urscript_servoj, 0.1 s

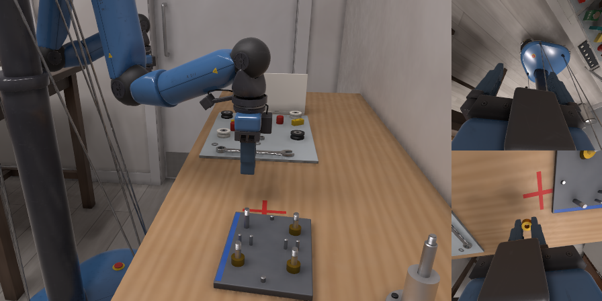R joints 58 2 111 1 -113 -23, 269 -517 83, 1 1 -100, -57 -82 -1, 20. L joints 10 -24 134 0 -111 -10, 276 250 87, 0 0 -100, 0 -100 0, 94. Torso joints 777. Base. Camera -118 -1153 427, 43 82 -38, 89 -47 0
servoj([1.0193, 0.0339, 1.9298, 0.0114, -1.9679, -0.4026]) # right
rq_move(200) # right
servoj([0.1743, -0.4113, 2.3413, 0.0009, -1.9302, -0.1739]) # left
rq_move(0) # left
set_torso([0.777])
set_base([0.000, 0.000, 0.0000])

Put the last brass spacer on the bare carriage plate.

servoj([1.1490, 0.1121, 1.8352, 0.0003, -1.9488, -0.5369]) # right
rq_move(255) # right
set_base([0.000, 0.000, -0.0002])
